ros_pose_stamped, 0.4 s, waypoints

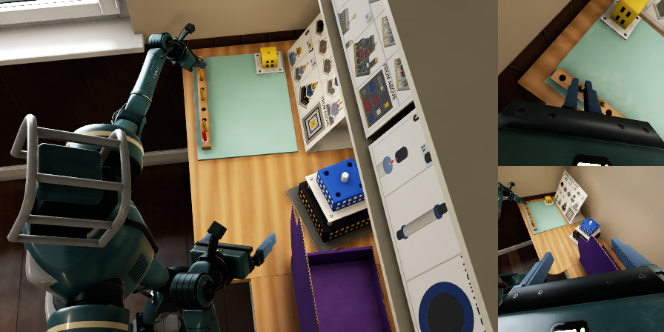R 364 -61 516, 46 69 -56, 89 -32 33, 110. L 264 786 64, 53 27 -81, 46 -89 1, 12. Base. Camera 357 -547 1623, 2 51 -86, 100 -7 -1
right_pose: {position: {x: 0.3642, y: -0.0611, z: 0.5159}, orientation: {x: -0.677, y: -0.566, z: -0.450, w: 0.135}}
right_gripper: {position: 0.1100}
left_pose: {position: {x: 0.2640, y: 0.7864, z: 0.0637}, orientation: {x: -0.923, y: -0.225, z: -0.304, w: 0.069}}
left_gripper: {position: 0.0118}
base: {forward: 0.0000, left: 0.0000, turn_left: 0.000}

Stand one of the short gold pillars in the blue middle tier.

left_pose: {position: {x: 0.2775, y: 0.7630, z: 0.1847}, orientation: {x: -0.933, y: -0.174, z: -0.310, w: 0.051}}
left_gripper: {position: 0.0080}
base: {forward: -0.0001, left: 0.0002, turn_left: 0.000}
